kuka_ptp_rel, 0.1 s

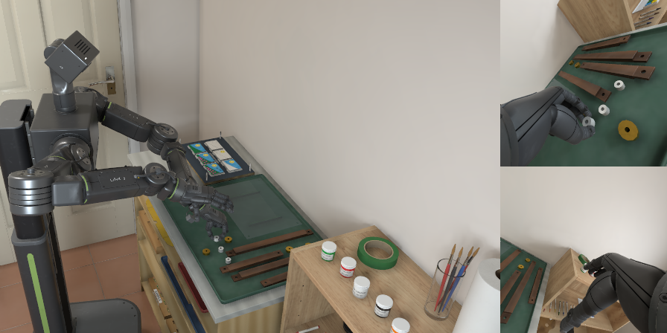R joints 32 114 -33 133 48 -35 70, 462 -391 1156, 42 -3 -91, 90 -8 42, 81, tips 13 -10 103, 18 89 104, 3 90 105, -11 90 102, -24 88 86. L joints 67 -8 -94 72 31 -76 85, 508 -167 881, 0 0 -100, -100 8 0, 11, tips 13 -26 104, 20 -50 105, 6 -49 105, -8 -34 51, -18 -33 46. Torso joints 767. Base. Camera 296 -1507 2000, 19 83 -52, 98 -19 6

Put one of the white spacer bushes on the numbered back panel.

R: PTP_REL {A1 -0.03, A2 -0.01, A3 0.06, A4 0.00, A5 0.04, A6 -0.03, A7 -0.02}
L: PTP_REL {A1 1.16, A2 3.36, A3 -0.69, A4 2.07, A5 1.09, A6 0.94, A7 0.36}
L: GRIP(0.0)
L: SET_thumb({thumb_x -0.6, thumb_y -1.1, thumb_z 0.0})
L: SET_middle({middle_x -0.7, middle_y 1.3, middle_z -0.3})
L: SET_ring({ring_x 0.1, ring_y 0.1, ring_z -1.2})
L: SET_little({little_x -0.2, little_y -0.5, little_z -0.9})
